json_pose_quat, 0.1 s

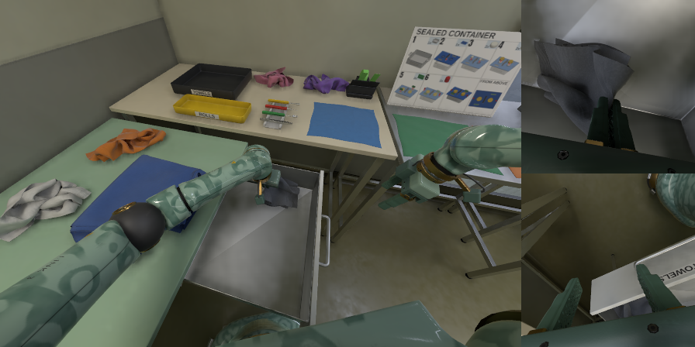R 387 -412 858, 16 21 -97, -76 65 1, 70. L 559 -101 748, 30 -21 -93, 45 89 -5, 3. Base. Head -10 50. Camera 182 -14 1276, 63 -11 -77, -17 -98 0
{"right": {"position": [0.387, -0.412, 0.858], "rotation": [0.116, -0.417, 0.899, 0.060], "gripper": 0.070}, "left": {"position": [0.559, -0.101, 0.748], "rotation": [0.171, 0.224, 0.957, -0.067], "gripper": 0.003}, "base": [0.000, 0.000, 0.000], "head": [-0.175, 0.873]}

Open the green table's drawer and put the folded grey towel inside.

{"left": {"position": [0.569, -0.083, 0.728], "rotation": [0.172, 0.224, 0.957, -0.067], "gripper": 0.005}}
